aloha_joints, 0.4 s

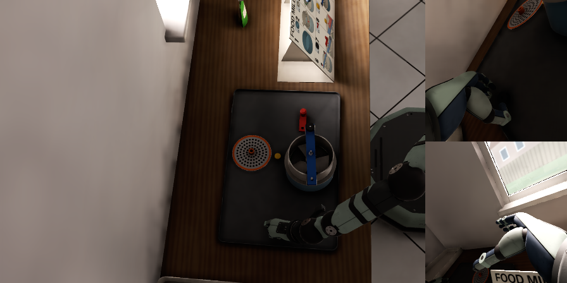R joints 149 21 -7 111 -58 12 25, 553 -106 1154, 14 97 -20, 99 -12 8, 81, tips 13 -10 103, 18 89 104, 3 90 105, -11 90 102. L joints 111 54 11 65 -7 -23 -65, 551 500 801, 0 0 -100, -97 26 0, 22, tips 14 -15 91, 13 -63 91, 6 -37 62, -8 -34 55. Torso joints 697. Base. Camera 494 952 2463, 16 -40 -90, -99 -11 -13
[1.929, 0.949, 0.201, 1.140, -0.120, -0.400, -1.138, 0.27, 0.014, -0.015, 0.091, 0.013, -0.063, 0.091, 0.006, -0.037, 0.062, -0.008, -0.034, 0.055, 2.597, 0.360, -0.124, 1.940, -1.012, 0.211, 0.434, 1.00, 0.013, -0.010, 0.103, 0.018, 0.089, 0.104, 0.003, 0.090, 0.105, -0.011, 0.090, 0.102, 0.697, 0.000, 0.000, 0.000]

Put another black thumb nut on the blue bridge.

[1.861, 0.944, 0.227, 1.112, -0.151, -0.387, -1.129, 0.28, 0.014, -0.015, 0.091, 0.014, -0.063, 0.091, 0.006, -0.037, 0.062, -0.009, -0.034, 0.055, 2.597, 0.360, -0.124, 1.940, -1.012, 0.211, 0.434, 1.00, 0.013, -0.010, 0.103, 0.018, 0.089, 0.104, 0.003, 0.090, 0.105, -0.011, 0.090, 0.102, 0.697, 0.000, 0.000, 0.000]
